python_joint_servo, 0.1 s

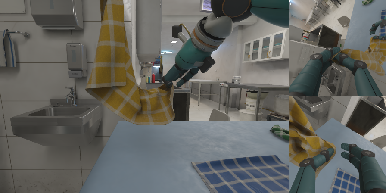R joints 76 49 -53 105 42 -70 122, 615 -85 1086, 78 22 -58, 48 -81 33, 15, tips 0 -17 145, 12 15 147, -12 15 147. L joints 91 21 3 87 35 -108 37, 589 82 1369, 75 -41 -51, -62 -20 -75, 0, tips 0 0 144, 12 -2 148, -12 -4 147. Torso joints 489. Base. Head 0 9. Camera 201 0 1106, 99 0 -15, 0 -100 0
right.servo_j([1.321, 0.859, -0.920, 1.839, 0.728, -1.219, 2.126])
right.gripper.move(0.015)
right.move_thumb(0.000, -0.017, 0.145)
right.move_index(0.012, 0.015, 0.147)
right.move_middle(-0.012, 0.015, 0.147)
left.servo_j([1.593, 0.359, 0.061, 1.527, 0.609, -1.880, 0.649])
left.gripper.move(0.000)
left.move_thumb(0.000, 0.000, 0.144)
left.move_index(0.012, -0.002, 0.148)
left.move_middle(-0.012, -0.004, 0.147)
torso.move(0.489)
base.move(0.000, 0.000, 0.000)
head.move(-0.002, 0.149)

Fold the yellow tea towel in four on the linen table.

right.servo_j([1.321, 0.864, -0.916, 1.849, 0.733, -1.227, 2.129])
right.gripper.move(0.023)
right.move_thumb(0.000, -0.021, 0.145)
right.move_index(0.012, 0.020, 0.147)
right.move_middle(-0.012, 0.020, 0.146)
left.servo_j([1.593, 0.359, 0.062, 1.526, 0.610, -1.880, 0.651])
left.move_thumb(0.000, -0.023, 0.130)
left.move_index(0.012, 0.020, 0.135)
left.move_middle(-0.012, 0.016, 0.136)
